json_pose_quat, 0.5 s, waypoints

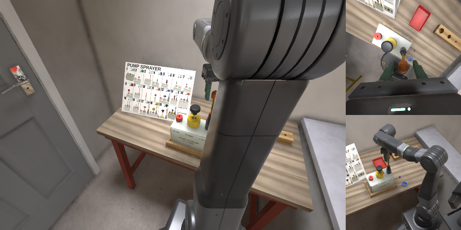R 452 95 319, 0 0 -100, 58 -82 0, 52. Base. Camera -92 34 676, 69 30 -66, 40 -92 0
{"arm": {"position": [0.452, 0.095, 0.319], "rotation": [0.001, 0.953, 0.302, 0.000], "gripper": 0.052}, "base": [0.000, 0.000, 0.000]}

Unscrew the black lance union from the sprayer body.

{"arm": {"position": [0.452, 0.096, 0.318], "rotation": [-0.003, 0.953, 0.302, -0.001], "gripper": 0.015}, "base": [0.000, 0.000, 0.001]}
